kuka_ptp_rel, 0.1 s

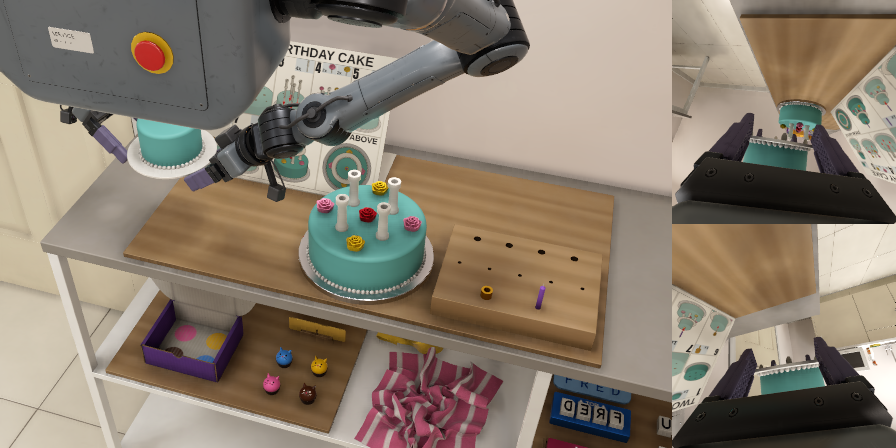R joints 57 25 -124 106 8 -22 55, 289 91 199, 17 75 -63, -98 22 0, 81. L joints 53 64 -100 93 -37 33 12, 325 246 201, -17 -76 -63, 98 -22 1, 81. Torso joints 730. Base. Camera -750 -444 1054, 73 21 -65, 28 -96 1

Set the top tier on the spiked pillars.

R: PTP_REL {A1 0.01, A2 -0.04, A3 0.03, A4 -0.06, A5 -0.02, A6 0.03, A7 0.03}
R: GRIP(80.2)
L: PTP_REL {A1 0.03, A2 -0.01, A3 0.01, A4 -0.06, A5 -0.04, A6 0.03, A7 -0.02}
L: GRIP(80.0)
